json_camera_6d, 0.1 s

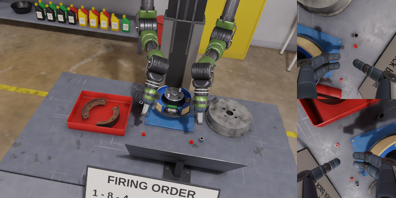R 2 58 1191, -5 70 71, 39 -64 66, 26, tips 0 -22 129, 12 22 131, -12 21 131. L 212 91 1177, -8 70 71, 8 71 -70, 27, tips 0 23 129, 12 -21 130, -12 -21 130. Base. Camera 1821, 7 -74 -67
{"right": {"position": [0.002, 0.058, 1.191], "rotation": [-0.918, -0.313, 0.245, 0.394, -0.638, 0.661], "gripper": 0.026, "thumb": [0.000, -0.022, 0.129], "index": [0.012, 0.022, 0.131], "middle": [-0.012, 0.021, 0.131]}, "left": {"position": [0.212, 0.091, 1.177], "rotation": [0.993, -0.004, 0.115, 0.083, 0.710, -0.699], "gripper": 0.027, "thumb": [0.000, 0.023, 0.129], "index": [0.012, -0.021, 0.130], "middle": [-0.012, -0.021, 0.130]}, "base": [0.000, 0.000, 0.000]}

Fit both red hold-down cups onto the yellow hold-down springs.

{"right": {"position": [-0.014, 0.118, 1.202], "rotation": [-0.920, -0.309, 0.243, 0.389, -0.630, 0.672], "gripper": 0.026, "thumb": [0.000, -0.022, 0.129], "index": [0.012, 0.022, 0.131], "middle": [-0.012, 0.021, 0.131]}, "left": {"position": [0.210, 0.153, 1.186], "rotation": [0.993, -0.002, 0.116, 0.084, 0.703, -0.706], "gripper": 0.027, "thumb": [0.000, 0.023, 0.129], "index": [0.012, -0.022, 0.130], "middle": [-0.012, -0.021, 0.130]}, "base": [0.000, 0.000, 0.000]}
